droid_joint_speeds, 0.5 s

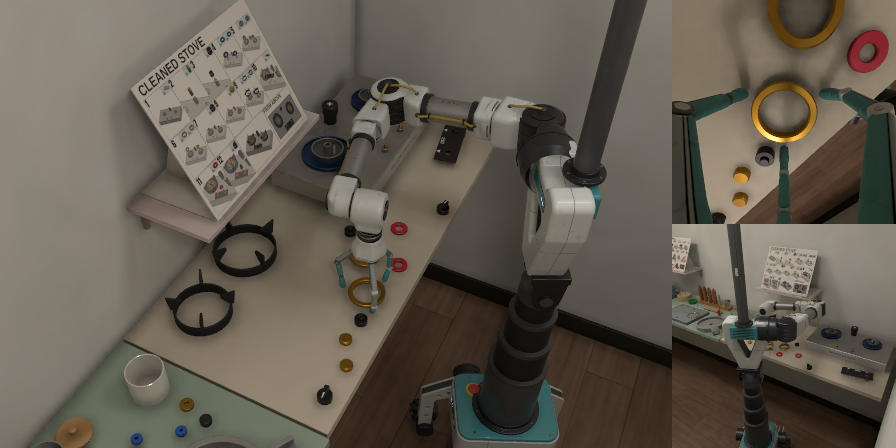R joints 86 30 -95 106 -97 84 94, 428 -17 17, 0 0 -100, -96 29 0, 111, tips 0 -62 199, 53 31 200, -54 31 200. Torso joints 375. Base. Camera 458 1172 1434, 3 -71 -70, -100 -4 0

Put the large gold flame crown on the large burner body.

[0.00, 0.00, 0.00, 0.00, 0.00, 0.00, 0.00, 0.40, 0.000, 0.012, 0.000, -0.009, -0.006, 0.000, 0.009, -0.005, 0.000, 0.000, 0.000, 0.000, 0.000]
